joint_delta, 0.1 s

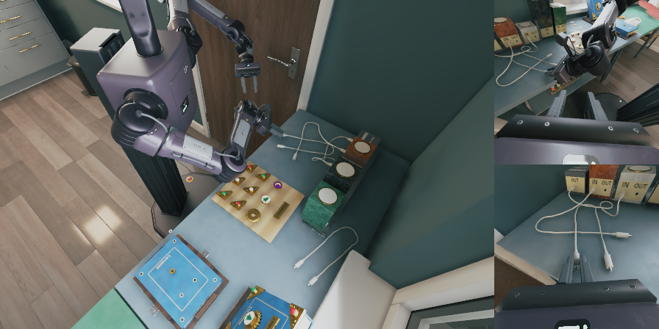R joints 55 -3 -95 86 -20 -88 -66, 479 165 25, 82 1 -57, 1 -100 0, 11. L joints 52 121 -77 131 -25 45 -133, 315 290 152, 26 -78 -57, -95 -31 0, 40. Torso joints 676. Base. Camera 448 -638 835, -9 59 -80, 99 16 0

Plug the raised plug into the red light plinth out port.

R502521531540482497479489 L522483570503452526538500 T499 B500500500
